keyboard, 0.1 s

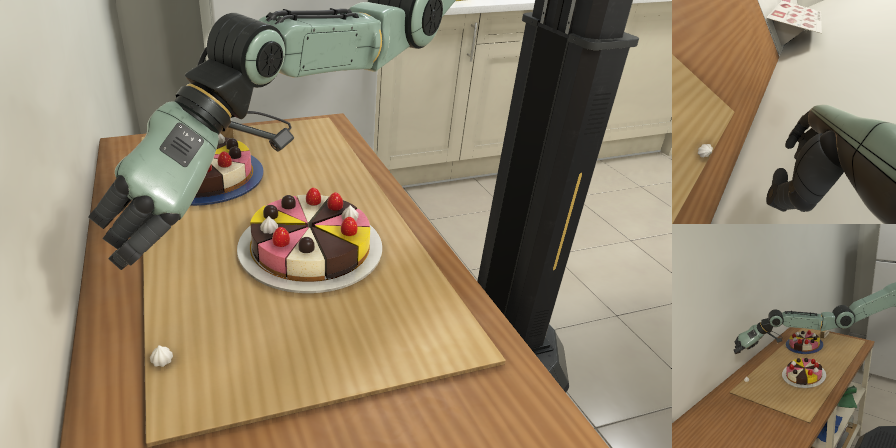R -238 377 535, -64 77 3, -5 0 -100, 23, tips 22 27 129, 22 86 131, 8 52 89, -14 49 80. Base. Camera 579, 1 55 84, 100 -1 0

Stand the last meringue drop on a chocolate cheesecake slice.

> f3 x1
